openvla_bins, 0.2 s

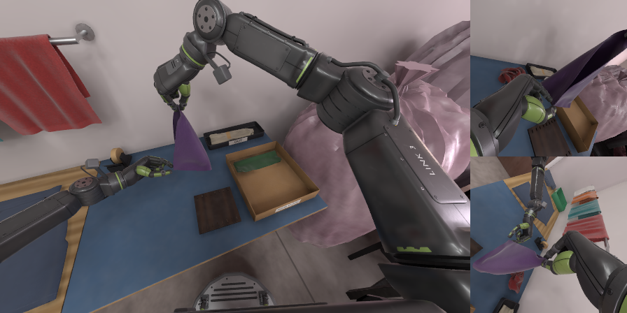R -162 -141 445, -17 36 92, -91 29 -29, 0, tips 16 39 125, 17 54 126, 6 45 63, -10 43 56, -22 42 51. L -235 43 560, 96 14 25, 9 70 -71, 3, tips 15 -33 123, 16 -59 124, 6 -44 74, -10 -40 65, -21 -39 59. Base. Head -3 46. Camera 1424, 0 -69 -72

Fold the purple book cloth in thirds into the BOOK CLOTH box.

128 128 128 128 128 128 0 128 128 128 128 128 128 128 128 128 128 128 128 128 128 128 133 126 129 127 121 131 21 127 131 130 127 124 130 128 128 128 128 128 128 128 128 128 128 128 128 128 128
